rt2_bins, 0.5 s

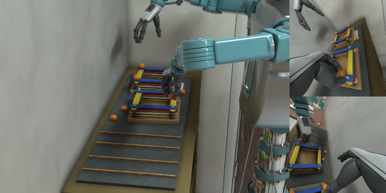R 524 -210 281, 1 0 -100, 64 77 0, 96, tips 15 -12 123, 21 106 124, 4 106 125. L 411 23 126, 0 0 -100, -63 78 0, 20, tips 16 -29 124, 24 -64 125, 6 -63 125. Base. Camera 317 1619 834, 11 -91 -41, -99 -12 -1

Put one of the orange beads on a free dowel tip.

0 128 128 128 128 128 128 0 128 128 128 128 128 128 128 128 128 126 129 128 127 127 126 243 128 128 128 128 128 128 128 128 128 128 128 128
